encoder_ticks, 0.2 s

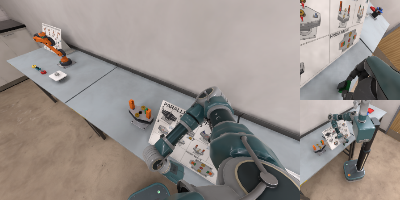R joints 64 39 -125 129 -112 91 50, 173 -173 842, -1 2 -100, -61 -79 -1, 10, tips 15 29 124, 16 62 125, 6 45 63, -10 42 56, -22 42 51. Torso joints 798. Base. Camera 125 -32 1515, 61 -23 -76, -36 -93 0
2775,2489,625,3521,773,3088,2613,10,15,29,124,16,62,125,6,45,63,-10,42,56,-22,42,51,798,0,0,2048

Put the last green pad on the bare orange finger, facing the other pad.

2829,2465,649,3559,821,3143,2579,0,17,45,119,17,47,120,6,45,63,-11,42,56,-22,42,50,798,0,0,2048
